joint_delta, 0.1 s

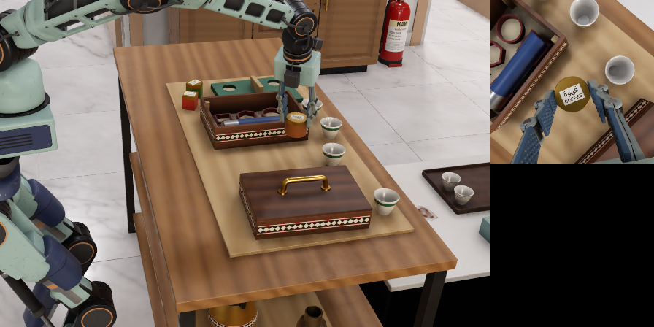R joints 43 59 47 70 -31 58 -48, 667 -141 133, 17 19 -97, 74 -68 0, 52. Torso joints 350. Base. Camera -19 -1404 897, 34 77 -54, 93 -38 4

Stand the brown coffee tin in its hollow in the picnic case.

R457488497510504494535490
